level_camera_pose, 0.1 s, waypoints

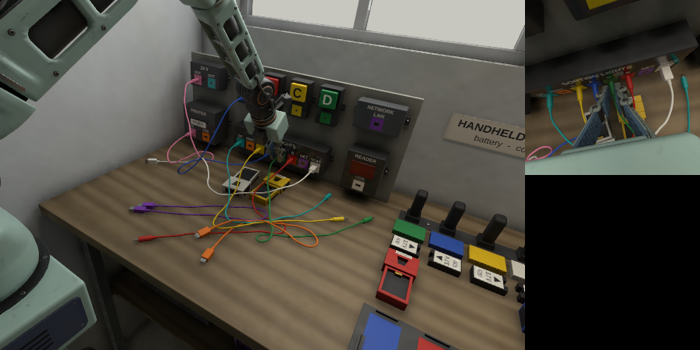R 75 422 826, 28 83 49, 87 0 -49, 11. Base. Camera 1307, 4 52 86, 100 -8 0
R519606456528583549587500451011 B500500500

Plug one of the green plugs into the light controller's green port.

R520605459528582549587500450000
